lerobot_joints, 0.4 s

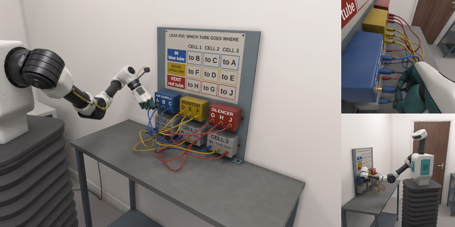R joints 45 -1 60 -41 -111 132, 560 -347 181, 35 -23 -91, -70 -70 -9, 0, tips 15 37 107, 19 55 108, 7 45 62, -11 43 56, -22 41 51. Torso joints 443. Base. Camera -641 -739 636, 91 22 -36, 24 -97 1
{"j1.pos": 45.1, "j2.pos": -1.3, "j3.pos": 60.4, "j4.pos": -41.5, "j5.pos": -110.6, "j6.pos": 131.8, "grip.pos": 0, "thumb_x.pos": 14.6, "thumb_y.pos": 36.9, "thumb_z.pos": 106.9, "index_x.pos": 18.8, "index_y.pos": 54.6, "index_z.pos": 107.9, "middle_x.pos": 6.8, "middle_y.pos": 44.9, "middle_z.pos": 62.5, "ring_x.pos": -10.6, "ring_y.pos": 43.1, "ring_z.pos": 55.9, "little_x.pos": -21.9, "little_y.pos": 41.5, "little_z.pos": 51.0, "t1.pos": 442.5, "forward.pos": 0.0, "left.pos": 0.0, "turn_left.pos": 0.0}

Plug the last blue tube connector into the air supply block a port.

{"j1.pos": 40.6, "j2.pos": -1.4, "j3.pos": 68.2, "j4.pos": -42.4, "j5.pos": -104.3, "j6.pos": 125.1, "grip.pos": 0, "thumb_x.pos": 18.6, "thumb_y.pos": 47.2, "thumb_z.pos": 100.7, "index_x.pos": 20.4, "index_y.pos": 44.6, "index_z.pos": 102.8, "middle_x.pos": 6.8, "middle_y.pos": 44.9, "middle_z.pos": 62.4, "ring_x.pos": -10.8, "ring_y.pos": 43.3, "ring_z.pos": 55.8, "little_x.pos": -21.4, "little_y.pos": 41.5, "little_z.pos": 51.1, "t1.pos": 442.6, "forward.pos": 0.0, "left.pos": -0.2, "turn_left.pos": 0.0}
